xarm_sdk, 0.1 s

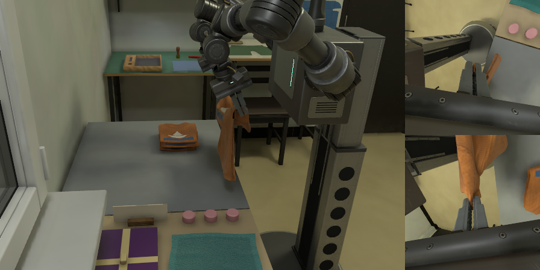R 322 -152 319, -44 0 -90, 90 -1 -44, 5. L 326 215 344, -43 0 -90, 90 -1 -43, 3. Base. Camera 584 1256 770, -12 -89 -43, -99 12 3
right.set_servo_cartesian([322.1, -151.7, 318.6, -154.2, 0.1, 89.5])
right.set_gripper_position(42)
left.set_servo_cartesian([325.7, 214.7, 343.9, -154.6, 0.2, 89.6])
left.set_gripper_position(24)
base.move(0.0, 0.0, 0.0)

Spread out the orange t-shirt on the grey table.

right.set_servo_cartesian([323.3, -151.6, 289.5, -153.9, 0.1, 89.6])
right.set_gripper_position(54)
left.set_servo_cartesian([326.6, 221.8, 324.7, -154.3, 0.2, 89.6])
left.set_gripper_position(0)
